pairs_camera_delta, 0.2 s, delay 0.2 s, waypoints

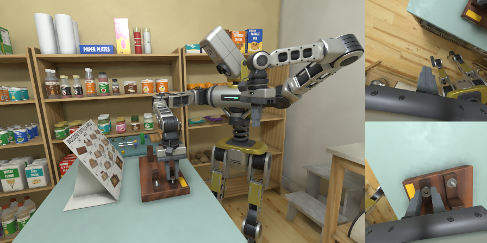R -40 215 751, 4 98 20, -97 9 -23, 22. L 257 7 663, 5 98 20, -43 -16 89, 0. Base. Camera 439, -4 -98 -20

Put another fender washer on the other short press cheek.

R: position x=+0 y=+9 z=+2 rotation rx=+0.0 ry=+0.5 rz=+0.2 grip=-4 | L: position x=+0 y=+1 z=+1 rotation rx=-0.1 ry=+0.4 rz=-0.1 | base forward=+0 left=+0 turn_left=+0.0
